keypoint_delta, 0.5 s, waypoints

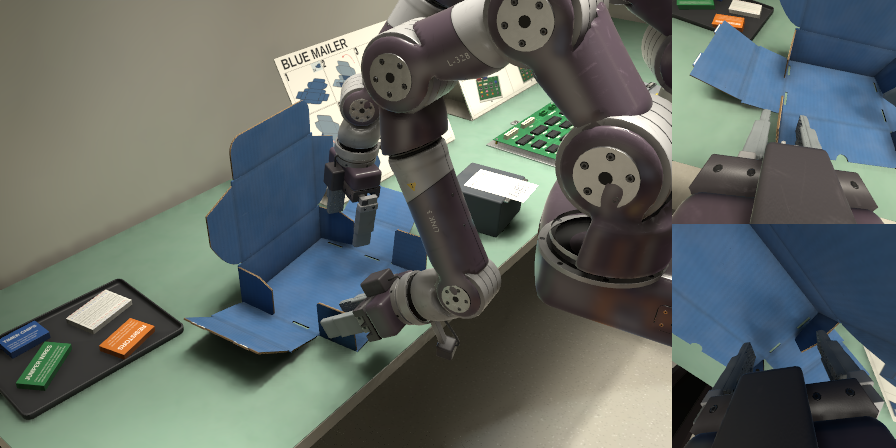R 22 626 1025, -8 99 7, -43 -10 90, 89. L 10 650 802, -68 59 44, 54 0 84, 38. Base. Camera 701, 0 52 85, 100 0 0

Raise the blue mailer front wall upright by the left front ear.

R499506502505499492499503499 L516512489491482508491482508 B500500500
